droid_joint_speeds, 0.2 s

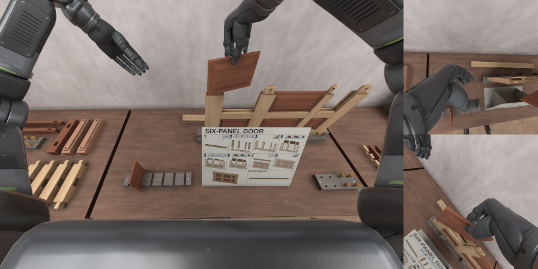R joints 107 34 -73 102 81 -90 46, 469 -89 480, 0 -5 -100, 94 35 -2, 4, tips 16 36 125, 22 54 126, 4 55 125, -13 54 121, -27 51 109. L joints 87 45 -56 80 97 -97 72, 509 199 439, -35 -67 -65, -78 -18 61, 50, tips 15 -14 125, 21 -79 126, 4 -79 126, -12 -80 122, -27 -82 109. Torso joints 390. Base. Head 0 55. Camera 64 0 672, 57 0 -82, 0 -100 0

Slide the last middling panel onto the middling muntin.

[0.12, 0.21, -0.05, -0.40, -0.06, -0.07, 0.04, 1.00, 0.000, 0.000, 0.000, 0.000, 0.000, 0.000, 0.000, 0.000, 0.000, 0.000, 0.000, 0.000, 0.000, 0.000, 0.000, 0.00, 0.00, 0.00, 0.00, 0.00, 0.00, 0.00, 0.48, 0.000, 0.000, 0.000, 0.000, 0.000, 0.000, 0.000, 0.000, 0.000, 0.000, 0.000, 0.000, 0.000, 0.000, 0.000, -0.001, 0.000, 0.000, 0.00, 0.00, 0.00]
